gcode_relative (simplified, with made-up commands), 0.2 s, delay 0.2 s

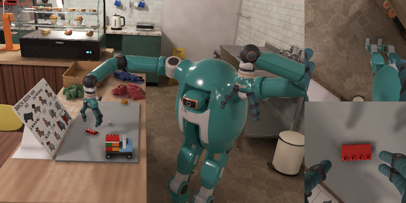R 493 -415 78, 0 1 -100, -24 97 1, 75, tips 0 -47 145, 12 46 146, -12 45 146. L 286 319 340, 0 0 -100, 0 -100 0, 126, tips 0 75 145, 12 -74 147, -12 -74 147. Base. Camera 1292 769 807, -68 -62 -39, -69 72 5

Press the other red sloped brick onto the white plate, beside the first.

T1 G91 G1 X-1.5 Y0.5 Z-7.3 A0.0 B0.0 C0.0 S76.1
